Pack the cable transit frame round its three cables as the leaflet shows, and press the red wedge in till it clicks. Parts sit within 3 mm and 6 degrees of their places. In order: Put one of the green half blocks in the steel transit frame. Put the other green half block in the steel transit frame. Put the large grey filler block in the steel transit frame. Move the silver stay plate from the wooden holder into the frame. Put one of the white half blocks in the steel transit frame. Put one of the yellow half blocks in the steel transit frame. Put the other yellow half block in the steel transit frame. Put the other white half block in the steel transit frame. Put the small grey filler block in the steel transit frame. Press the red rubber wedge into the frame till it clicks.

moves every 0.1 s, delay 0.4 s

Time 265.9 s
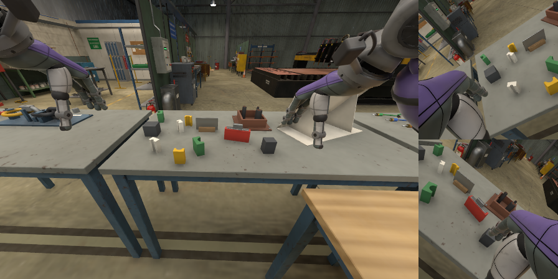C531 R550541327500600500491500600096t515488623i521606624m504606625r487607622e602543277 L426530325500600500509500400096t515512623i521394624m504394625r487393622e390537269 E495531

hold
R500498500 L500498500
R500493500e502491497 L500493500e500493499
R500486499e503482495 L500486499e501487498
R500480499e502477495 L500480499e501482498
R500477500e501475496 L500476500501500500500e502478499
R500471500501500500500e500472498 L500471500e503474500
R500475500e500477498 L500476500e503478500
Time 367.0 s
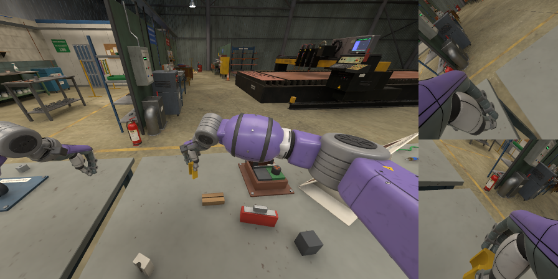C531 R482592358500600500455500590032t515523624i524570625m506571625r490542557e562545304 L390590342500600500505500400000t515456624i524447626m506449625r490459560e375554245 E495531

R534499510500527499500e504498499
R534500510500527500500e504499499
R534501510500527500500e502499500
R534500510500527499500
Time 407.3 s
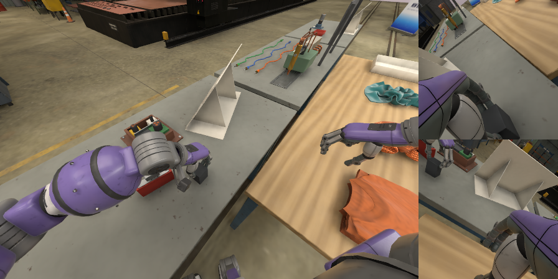C550 R590589309500600500430500572046t515516624i524578626m506578625r490540566e618531221 L486610308500600500436500423038t515480624i523427625m506427625r490460563e404575257 E481550

L490453510497479502500t503466489r500499497
L481455518496477502500e504475522
L472465524495476502500e500475517
L466475529495477502500r500499499e499480510
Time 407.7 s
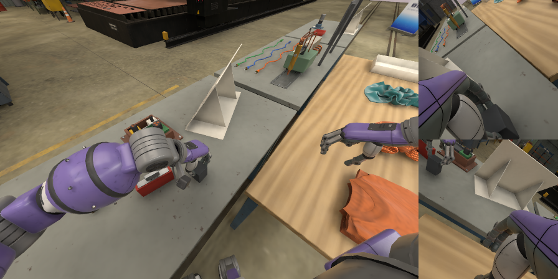C550 R590589309500600500430500572046t515516624i524578626m506578625r490540566e618531221 L486602308499600499441499419038t515480624i523427625m506427625r490460560e405571260 E481550

L462483533496476501500e498484506
L460491534496476501500e497487504
L459497535495476501500r500499499e498490504
L459498535496477500500e501490505
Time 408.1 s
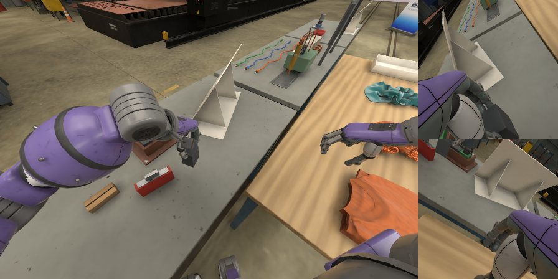C550 R590589308500600500430500572046t515516624i524578626m506578625r490540566e618531221 L476585316498600492472492404038t515480624i523427625m506427625r490459557e406561267 E481550

L459499535496476500500e502490506
L458499535496476500500
L458500535496476500500
L459500535497476499500
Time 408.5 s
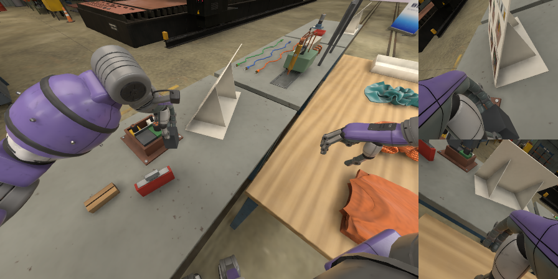C550 R590589309500600500430500572046t515516624i524578626m506578625r490540566e618531221 L459582331502599484508484402038t515480624i523427625m506427625r490457556e405557269 E481550

L460500533497477498500
L459500534497477498500
L463500531498479499500
L471500524499483499500
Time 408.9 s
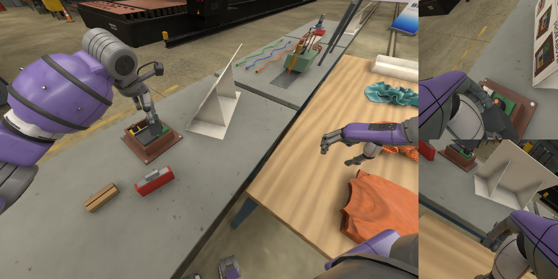C550 R590589309500600500430500572046t515516624i524578626m506578625r490540566e618531221 L441582346510597479542477412038t515480624i523427625m506427625r490457556e409552274 E481550

L481499516500489500500
L492499507
L499500502501499501500
hold
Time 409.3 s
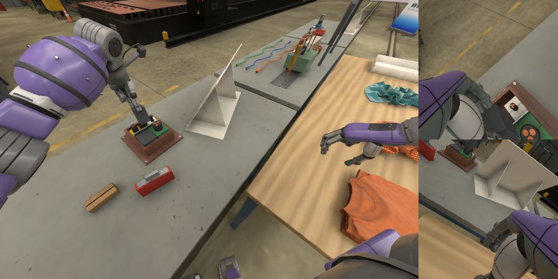C550 R590589308500600500430500572046t515516624i524578626m506578625r490540566e618531221 L425582359521596479567471432038t515480624i523427625m506427625r490457556e417544280 E481550

L500500500
L499501500
L498504501500500499500
L498508501500500498500
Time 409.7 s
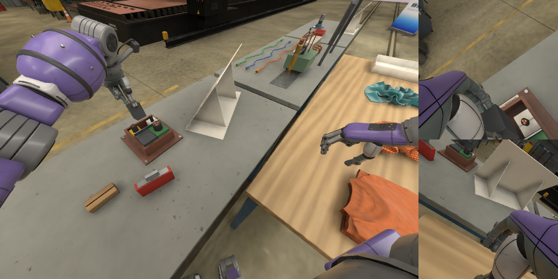C550 R590589309500600500430500572046t515516624i524578626m506578625r490540566e618531221 L421582362522596481572471437038t515480624i523427625m506427625r490457556e419542282 E481550

L500513500
L500517500
L500517500
L500517500
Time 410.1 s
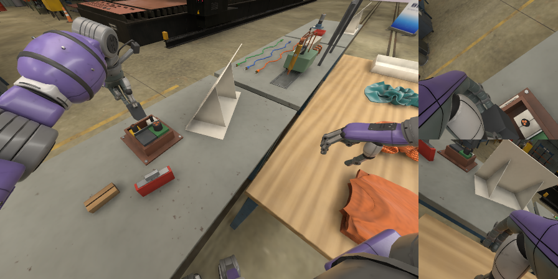C550 R590589309500600500430500572046t515516624i524578626m506578625r490540566e618531221 L421583362523595481572470437038t515480624i523427625m506427625r490457556e419543281 E481550

L500517500
L500517500
L500517500
L500517500
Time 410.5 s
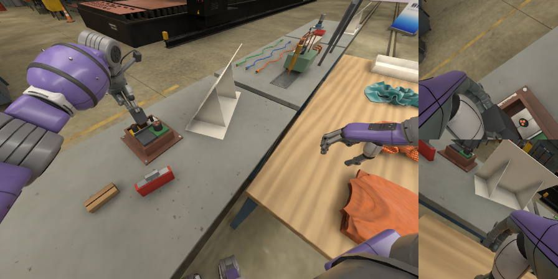C550 R590589309500600500430500572046t515516624i524578626m506578625r490540566e618531221 L421590362524595481571470437038t515480624i523427625m506427625r490457556e419547281 E481550

L501517500
L501518499
L502517499e500506497
L502513498e499504498
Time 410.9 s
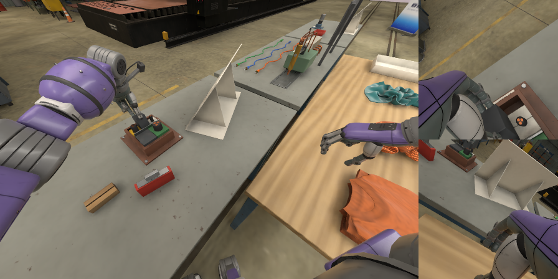C550 R590589309500600500430500572046t515516624i524578626m506578625r490540566e618531221 L421598362524595481571470437038t515480624i523427625m506427625r490457556e420550280 E481550

L501506499e499502499
hold
hold
hold
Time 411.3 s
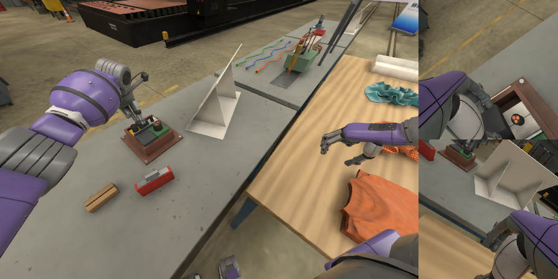C550 R590589309500600500430500572046t515516624i524578626m506578625r490540566e618531221 L421606362523595481571470437038t514480624i523427625m506427625r490457556e420553280 E481550

hold
hold
L499500500
hold
hold
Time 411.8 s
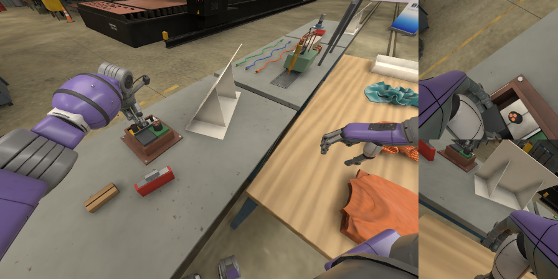C550 R590589309500600500430500572046t515516624i524578626m506578625r490540566e618531221 L421606362523595481571470437038t514480624i523427625m506427625r490457556e420553279 E481550

Lt502473493i499515497m500513497
Lt500491498i500505499m500504499
Lt500501500i500499500m500499500
Lt500501500i500498500
Lt501500500i500498500m500498500
Lt500500499i500498500m500497500
Lt500504499i500494500m500493500r500501502
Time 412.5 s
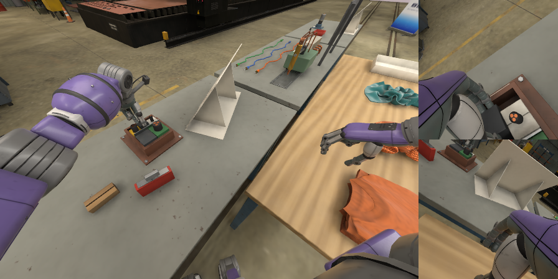C550 R590589309500600500430500572046t515516624i524578626m506578625r490540566e617531221 L421606362523595481571470437041t514483624i523427625m506427625r490457556e420553280 E481550

Lt500504500i500493500m500491501r500501505
Lt500502500i500492500m500490501r500501505
Lt501499501i501493500m500491501r500501506
Li501493500m500491501r500501505
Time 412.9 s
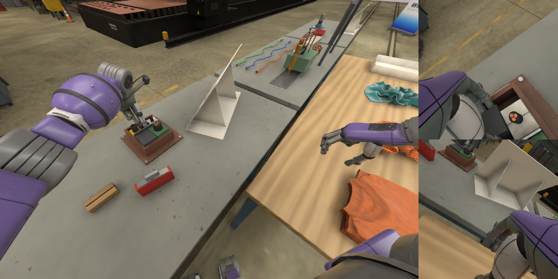C550 R590589309500600500430500572046t515516624i524578626m506578625r490540566e617531221 L421606362523595481571470437045t514485624i523425625m506425624r490457556e420553280 E481550

L498500500i501493500m500490502r500501504
L498498501t500499500i501492500
L498495501m500490501
L498491501m500490501r500500501
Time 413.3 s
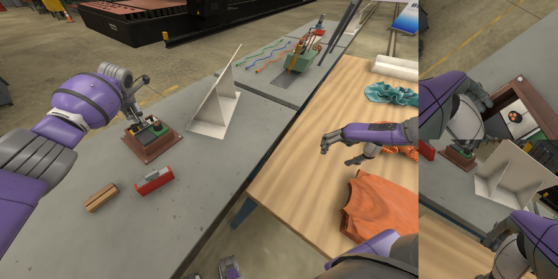C550 R590589309500600500430500572046t515516624i524578626m506578625r490540566e617531221 L421606362524595481571470437049t515486624i523422625m506422624r490459563e420553280 E481550

L498482500t500501500i501497500m500496500
L500472499i500505500m500506500
L502463491502502502500i500506500m500508499
L504458482503504504500m500507499
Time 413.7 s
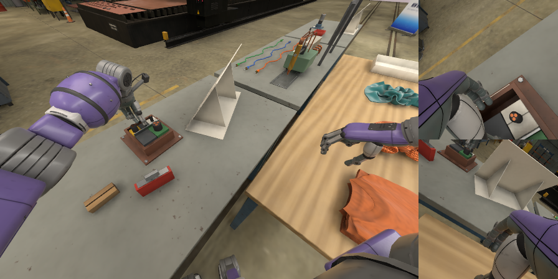C550 R590589309500600500430500572046t515516624i524578626m506578625r490540566e618531221 L421604362524595481571470437056t515485625i524415625m506412626r490460566e420552279 E481550

L505468468503504504500
L507479456503505504500e464509472
L507491449503505504500e464512468
L508497447503505504500
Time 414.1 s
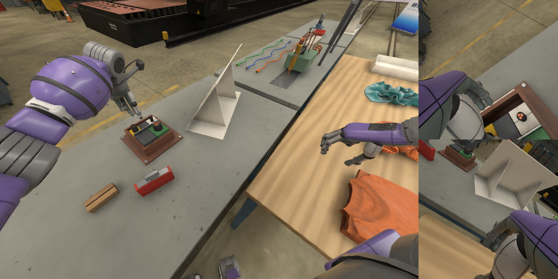C550 R590589309500600500430500572046t515516624i524578626m506578625r490540566e617531221 L422589358520597483570474434051t515486625i524420625m506419625r490460566e413550277 E481550

L509500447503505504500
L508500448503504504500e473499468
L508502447503504504500e470487467
L508505448503505503500e475490468
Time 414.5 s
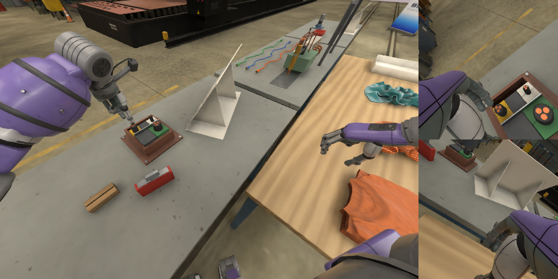C550 R590589308500600500430500572046t515516624i524578626m506578625r490540566e618531221 L425583337512599489567483428051t515486625i524420625m506420625r490460566e398555263 E481550

L508514450503506503500e481502468
L507521456504505504500e487509469
L506522466503504503500
L504518476501503501500
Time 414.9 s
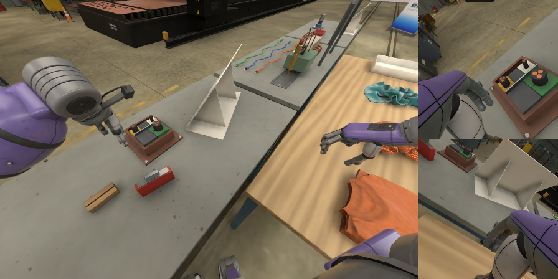C550 R590589309500600500430500572046t515516624i524578626m506578625r490540566e618531221 L428584315505600495563493423051t515486625i524420625m506420625r490460566e387553249 E481550

L502512487500501500500
L501504496
hold
hold
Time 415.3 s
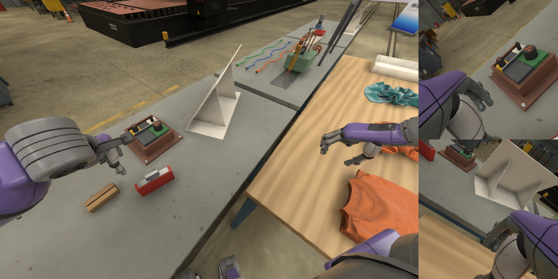C550 R590590309500600500430500572046t515516624i524578626m506578625r490540566e618531221 L430592300500600500558500419051t515486625i524420625m506420625r490460566e382557238 E481550

B499498500
B496492500
B493483499
B490476498
B490474498
